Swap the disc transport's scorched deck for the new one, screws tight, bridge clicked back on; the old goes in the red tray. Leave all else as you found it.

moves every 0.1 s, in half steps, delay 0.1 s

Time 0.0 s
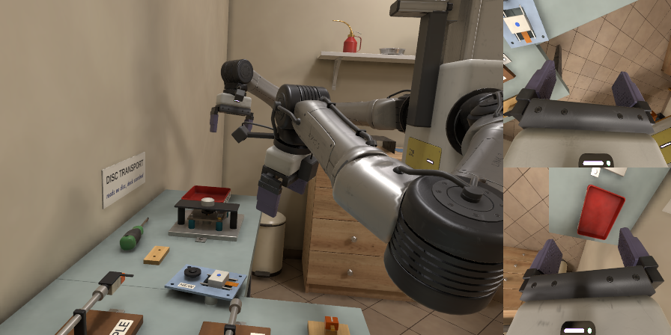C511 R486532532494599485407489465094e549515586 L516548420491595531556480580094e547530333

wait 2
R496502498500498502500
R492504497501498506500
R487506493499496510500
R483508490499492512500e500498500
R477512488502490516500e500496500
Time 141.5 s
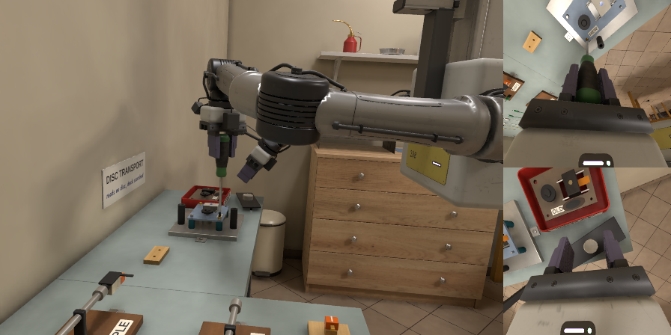C511 R498565538445582515526500597050e569519598 L484537469500600500585500553029e514504394

L500494500500480500500
L500492500500440502500
L500494500500402502500e500490500
L500498500500382500500
L500500500500378500500
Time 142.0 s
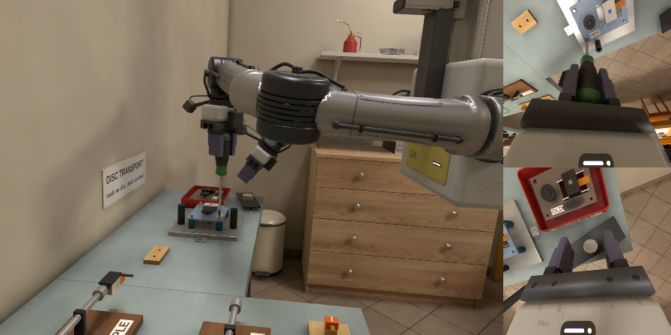C511 R498565538445582515526500597050e569519598 L484536469499600500557500582029e514503394

L500500500500378500500
L500500502500376500500e500496502
L500500500500376500500
L500498500500378500500
L500500500500378500500e500494502
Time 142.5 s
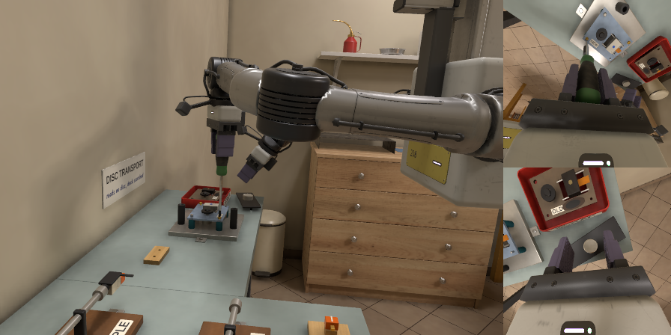C511 R498565538445582515526500597050e569519598 L484536469500600500451500587029e514503395

L500500500500376500500
L498498500500376500500
L498498498500378500500
L500500500500378500500e500494500
L500500500500378500500
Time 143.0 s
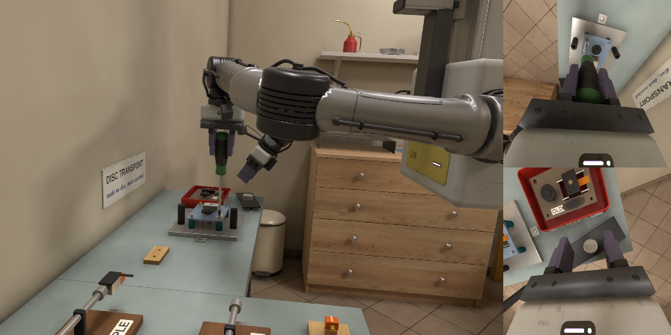C511 R498565538445582515526500597050e569519598 L484536469500600500400500494029e514502395

L500498500500376500500
L500500498500376500500
L500500498500376500500
L500500500500378500500e500492500
L500500500500376500500
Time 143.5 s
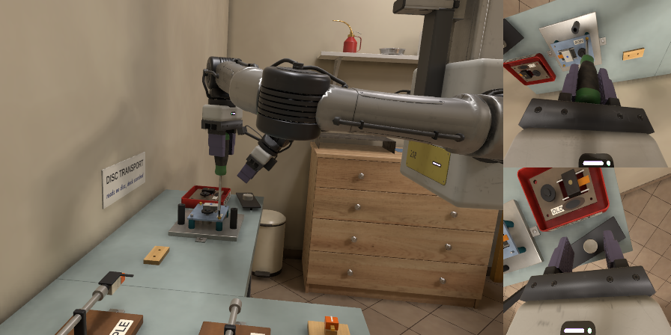C511 R498565538445582515526500597050e569519598 L484536469500600500461500408029e514502394

L500500500500380500500
L500502500500394500500
L502504500500412500500
L500508500500448500500
L500508500500490500500
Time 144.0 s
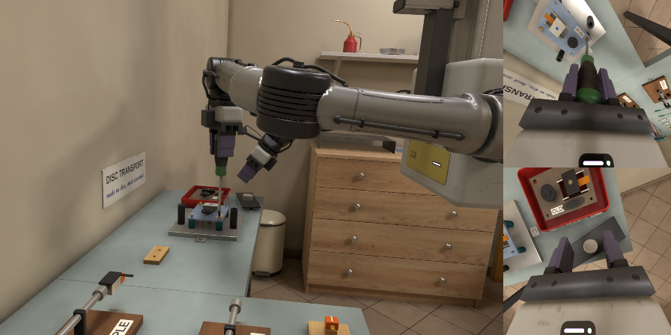C511 R498565538445582515526500597050e569519598 L484537469500600500557500417029e514502394

L500506500500546500500e500496500
L500506500500594500500
L500506500500616500500
L500506500500622502500
L500506500500624502500e500500500
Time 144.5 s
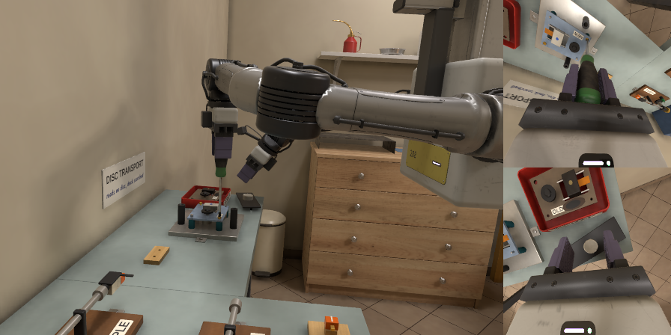C511 R498565538445582515526500597050e569519598 L484537469501600500514500401029e514502394

L500506500500624500500
L498506500500624500500
L500506500500624502500
L500506500500622502500e500500498
L500506500500622500500
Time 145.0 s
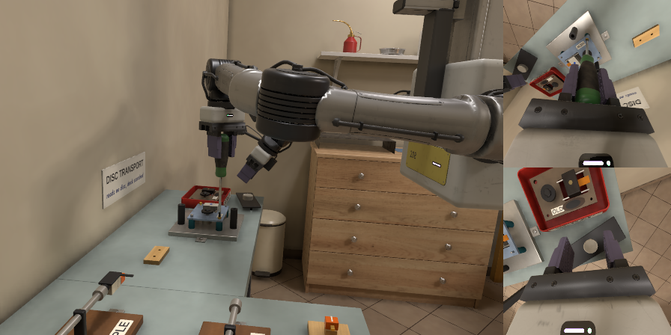C511 R498565538445582515526500597050e569519598 L484537469501600499418500443029e514503395

L498506500500624500500
L500506500500624500500
L500506500502622502500e500500496
L500506500502622502500
L500506500500622500500
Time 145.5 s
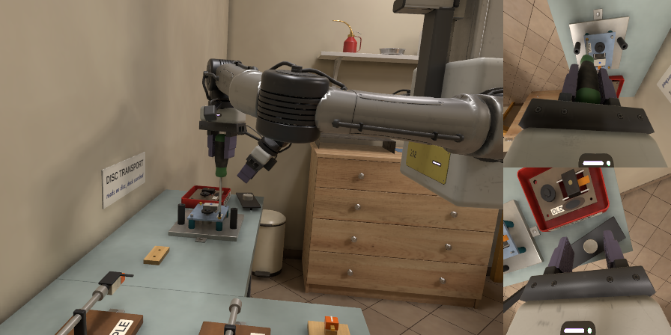C511 R498565538445582515526500597050e569519598 L484538469500600499412500547029e514503394

L500506502500624502500
L500506502500624502500e500502498
L500506500502624500500
L500506500502622500500
L500506500502622500500
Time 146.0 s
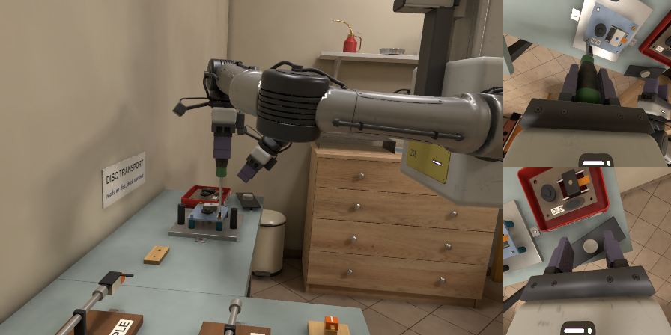C511 R498565538445582515526500597050e569519598 L484538469500600500502500600029e514503394

L502506500500624500500e502500494
L502506500500616500500
L500506500500574500500
L500506500500530500500
hold
